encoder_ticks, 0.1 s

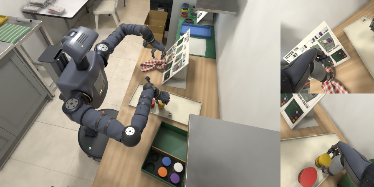R joints 94 22 -96 108 58 -69 71, 520 30 77, 0 0 -100, 92 38 0, 27, tips 15 18 124, 15 75 125, 6 44 68, -10 40 59, -21 40 54. L joints 68 78 -41 127 76 -89 44, 451 330 204, 0 0 -100, -100 0 0, 40, tips 15 -19 124, 21 -74 125, 4 -75 125, -12 -75 122, -28 -77 109. Torso joints 581. Base. Camera 470 -594 1002, -10 58 -81, 99 16 0
3122,2299,950,3272,2702,1263,2856,27,15,18,124,15,75,125,6,44,68,-10,40,59,-21,40,54,2824,2936,1585,3490,2918,1034,2548,40,15,-19,124,21,-74,125,4,-75,125,-12,-75,122,-28,-77,109,581,0,0,2048

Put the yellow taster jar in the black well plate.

3168,2300,979,3268,2765,1239,2831,12,16,30,122,16,63,124,6,44,65,-10,41,57,-21,41,52,2825,2936,1586,3490,2919,1033,2548,40,15,-19,124,21,-75,125,4,-74,125,-12,-75,122,-27,-77,109,580,0,0,2048
